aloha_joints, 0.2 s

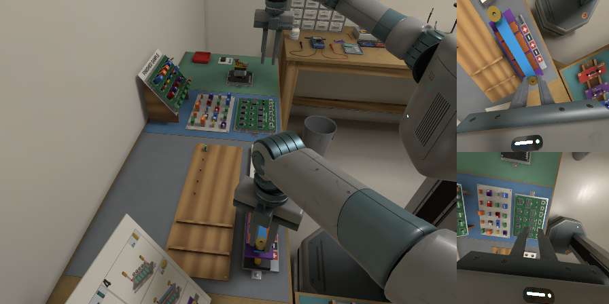R joints 105 54 -87 107 -77 101 -39, 557 -316 235, 1 1 -100, -100 -7 -1, 28. L joints 117 61 -121 119 -82 78 128, 509 353 107, 0 0 -100, -96 27 0, 24. Torso joints 653. Base. Camera 539 695 669, 11 -74 -67, -98 -17 3
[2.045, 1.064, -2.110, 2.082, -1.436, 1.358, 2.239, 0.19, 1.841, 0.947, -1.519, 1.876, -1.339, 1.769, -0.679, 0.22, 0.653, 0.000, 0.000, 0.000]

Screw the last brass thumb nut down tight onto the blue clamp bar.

[2.024, 1.070, -2.081, 2.081, -1.439, 1.372, 1.638, 0.11, 1.841, 0.946, -1.519, 1.875, -1.339, 1.770, -0.680, 0.22, 0.653, 0.000, 0.000, 0.000]
